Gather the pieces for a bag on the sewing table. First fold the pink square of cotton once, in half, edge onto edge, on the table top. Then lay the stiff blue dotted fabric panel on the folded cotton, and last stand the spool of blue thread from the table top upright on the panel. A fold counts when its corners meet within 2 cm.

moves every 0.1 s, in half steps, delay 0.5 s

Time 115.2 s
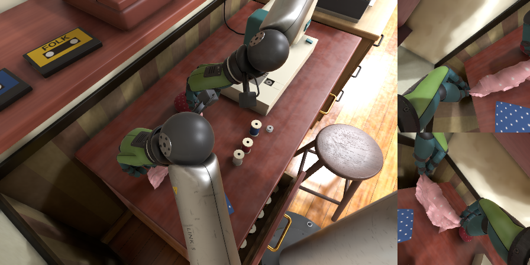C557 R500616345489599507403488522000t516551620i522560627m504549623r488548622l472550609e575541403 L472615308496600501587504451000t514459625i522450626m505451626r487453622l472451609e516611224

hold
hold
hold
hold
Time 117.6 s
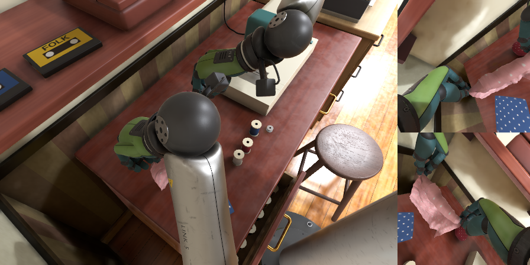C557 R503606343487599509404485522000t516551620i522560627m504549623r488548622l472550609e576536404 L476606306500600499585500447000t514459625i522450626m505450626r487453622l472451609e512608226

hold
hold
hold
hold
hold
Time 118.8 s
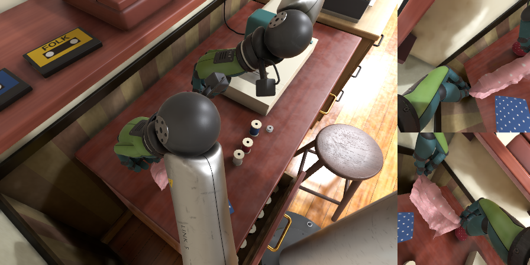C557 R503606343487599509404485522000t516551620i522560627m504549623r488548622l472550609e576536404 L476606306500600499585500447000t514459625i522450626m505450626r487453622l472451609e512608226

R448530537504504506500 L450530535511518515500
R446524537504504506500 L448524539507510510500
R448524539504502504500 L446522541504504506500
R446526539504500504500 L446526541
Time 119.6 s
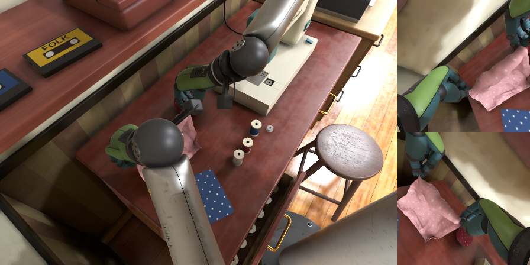C557 R492623351488599509405486528000t516551620i522560627m504549623r488548622l472550609e572546401 L465623314496600503577505437000t513459625i522450625m504450626r487453622l472451609e514610226

R481548513498500498500 L481550515498500498500
R504548498494500494500 L504546498494500492500
R525542481491500489500 L525542481493500490500
R538536472491500487500 L538538470491500489500
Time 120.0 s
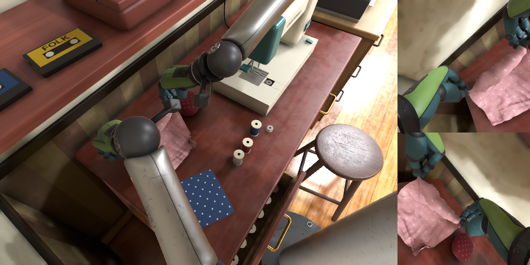C557 R479631361486598511405484528000t516551620i522560627m504549623r488548622l472550609e569551399 L452631324493600505576509436000t513459625i522450625m504450626r487453622l472451609e513609233

R535530474493500490500 L536530472
R525524483494500492500 L525522481498500498500
R512512493 L513512491
hold
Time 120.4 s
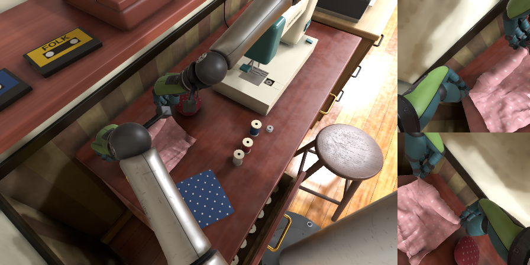C557 R475642364489599509405487528000t516551620i522560627m504549623r488548622l472550609e566557396 L448641327495600504576507435000t513459625i522450625m504450626r487453622l472451609e513609237

R500500500 L500500500
hold
hold
R506504494500502500500 L506504494
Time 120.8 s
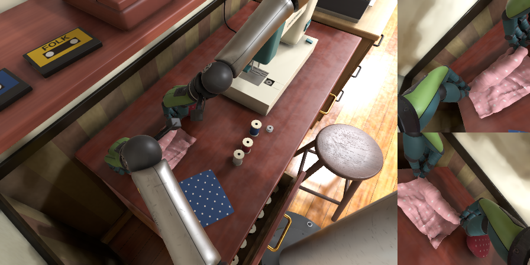C557 R482649359496600503404496529000t516551620i522560627m504549623r488548622l472550609e567559396 L455648321500600500576500435000t513459625i522450626m504450626r487453622l472451609e517612232

R515508487498502498500 L513508489
R523514479498502498500 L521514481500502500500
R529518474498504498500 L525518477500504500500
R534520472496504498500 L527522475500504498500
R529520474496504496500 L523524479500504498500
R523528481 L517526487
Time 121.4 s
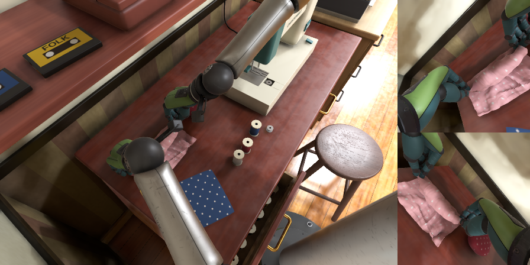C557 R483649358497600503404496529000t516551620i522560627m504549623r488548622l472550609e567560396 L456649321500600500576500435000t513459625i522450626m504450626r487453622l472451609e517613232

R515530487 L511528491
R508526494 L506522494
R504518496 L502516498
L500508500
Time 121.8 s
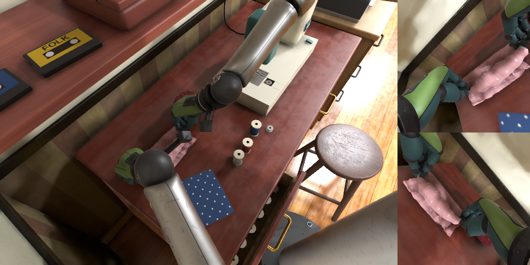C557 R489653352499600501405499532000t516551620i522560627m504549623r488548622l472550609e568563396 L461653316500600500575500434000t513459625i522450626m504450626r487453622l472451609e521615226

R500502502
R500502502
hold
hold
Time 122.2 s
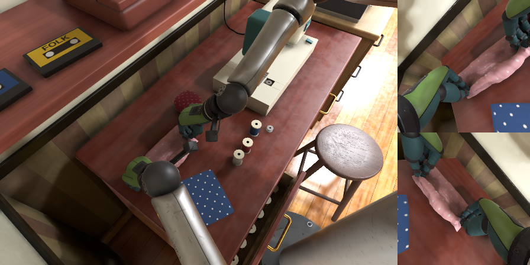C557 R493659349500600500406500533000t516551620i522560627m504549623r488548622l472550609e568567395 L464658314501600500574499433000t513459625i522450626m504450626r487453622l472451609e523617223

hold
R502498498
R504496494
R506498494
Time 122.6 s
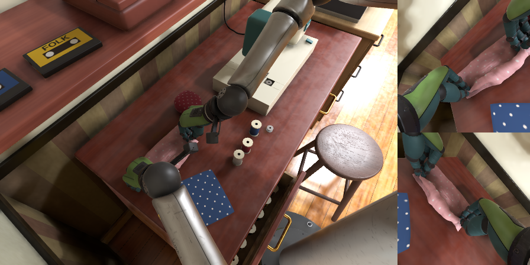C557 R493660349500600500405500533000t516551620i522560627m504549623r488548622l472550609e568568394 L464659314500600500574500433000t513459625i522450625m504450626r487453622l472451609e524617223

R506500496
hold
hold
hold
R500490500
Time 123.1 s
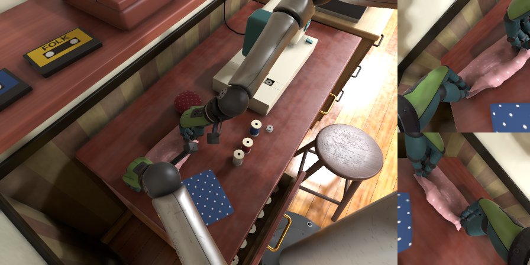C557 R494659348500600500405500533000t516551620i522560627m504549623r488548622l472550609e568568394 L464659314500600500574500433000t513459625i522450625m504450626r487453622l472451609e524617223

R500480498
R502482496
R506490494
R506500494
R504506496
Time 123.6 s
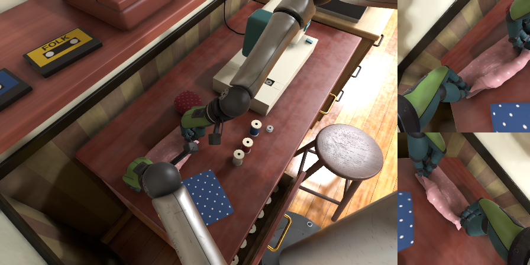C557 R495659348500600500405500533000t516551620i522560627m504549623r488548622l472550609e569568395 L464659314500600500574500433000t513459625i522450625m504450626r487453622l472451609e524617223

R504514496
R502518498
R500512500
hold
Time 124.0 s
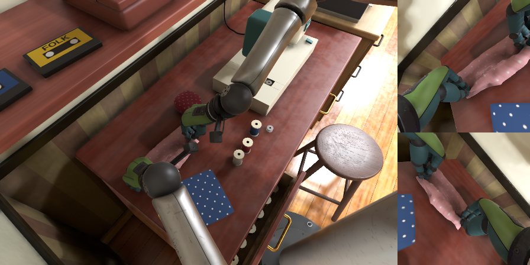C557 R496656347500600500406500533000t516551620i522560627m504549623r488548622l472550609e569566396 L464659314500600500574500433000t513459625i522450625m504450626r487453622l472451609e524617223

hold
R500502500m501493496 L500502498t508456474
Rt503516491i498479491m501499498r499505500l499504501 L500500498t506468483i497515492m500506495r500495500l499496501
R502500498t500494501i499495497m500510501r499514500l499511501 L502500498t503493495i499497499m499493499r499485501l499490501
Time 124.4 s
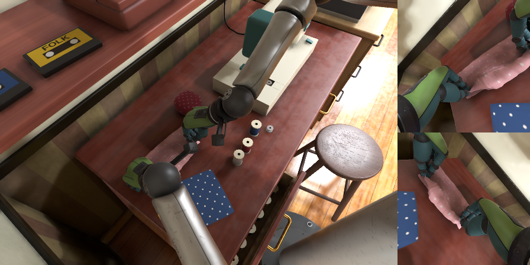C557 R496659347500600500405500533000t516551620i522560627m504549623r488548622l472550609e569568395 L464659314500600500574500433000t513459625i522450625m504450626r487453622l472451609e524617223

R504498498t499478504i499506498m500517502r500517500l499517500 L502500498t502512499i499484501m500489499r500483501l500484500
R506498498t499474505i499508499m500516502r501512500l500514500 L504498496t501517500i499483500m500486500r501490499l500485500
R506496498t499475504i499509499m501514501r501508500l501507499 L504496494t502519501i498484499m500487500r501492499l501490499
R506492498t500491501i500504500m500505500r500504500l501505499 L504492494t500508501i499494500m500493501l501494499
R506486498t500499500m500501500 L504486496i499499500
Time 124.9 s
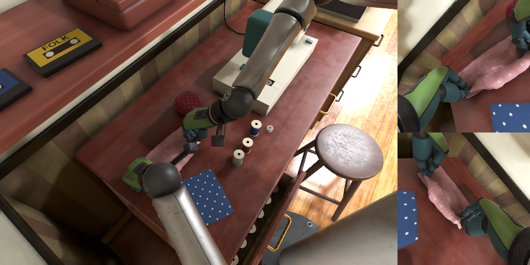C557 R496659347500600500405500533000t516551620i522560627m504549623r488549622l472550609e569568395 L464659314501600500574500433000t514459625i523450625m504450626r487452622l472450610e524617223

R504476498 L504476498
R500464500 L502464500t500499500
R500454500 L500454500
R500448500 L500448500
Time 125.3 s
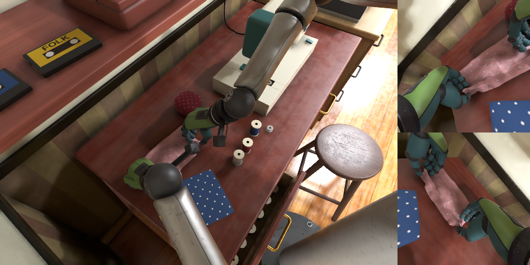C557 R497659346500600500406500533025t515527624i521567625m504566625r488565622l472567610e569568395 L465658313500600500574499433023t515472624i522434625m504435625r488436621l472433610e524617222

R500448500 L500448500
R500454500 L500454500
R502474502 L500474500
R500492500
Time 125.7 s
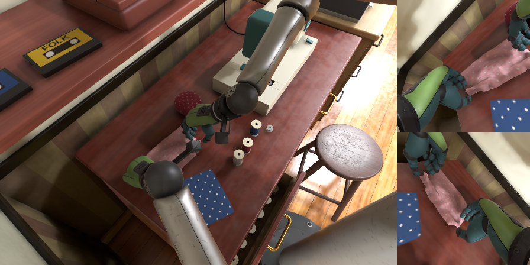C557 R498654346500600500405500533027t515526624i521568625m504568625r488567622l472570609e570565397 L466653312500600500574500433027t515474625i521432625m504432626r488433622l473430609e523617221

hold
hold
hold
Rt500496501i500505502m500496498r500499499
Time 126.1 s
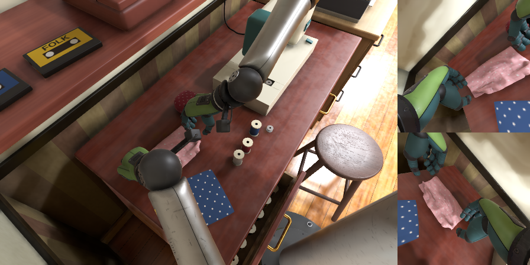C557 R498644346500600500406500533027t515526624i521568625m504567625r488567622l472570609e571558399 L466643312500600500574500433027t515474624i521432625m504432626r488433622l473430609e520615221

Rt500485503i498518503m501484486r501488493l502494499
Rt500472501i496528501m501477469r501477476l505479489
Rt500468498i495530497m502481457r502474457l507469470
Rt500476496i496520495m501492466r499486456l505477461
Rr501497471l502490466
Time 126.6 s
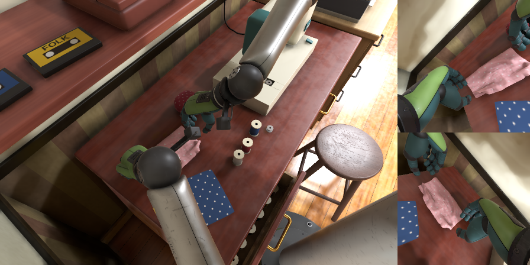C557 R498642346500600500406500533027t515526624i521568625m504567625r488567622l472570609e571558399 L465641312501600500574500433027t515474624i521432625m504432626r488433622l473430609e520614221

Rm500501493r500501488l500499483
Rr501500498l501500494
Rm500500499r501500498l501500498
Rl501500498
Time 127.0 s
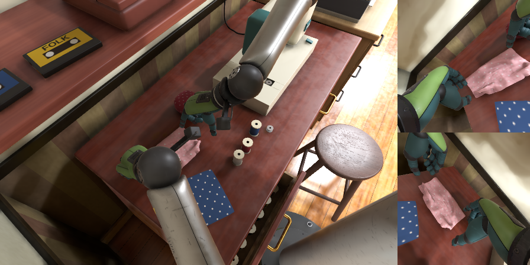C557 R498642346500600500406500533061t515496625i517600626m505543586r488540587l478542588e571558399 L466641312501600500574500433027t515474624i521432625m504432626r488433622l473430609e520614221

hold
Rl500500498
hold
hold
Rl500501499
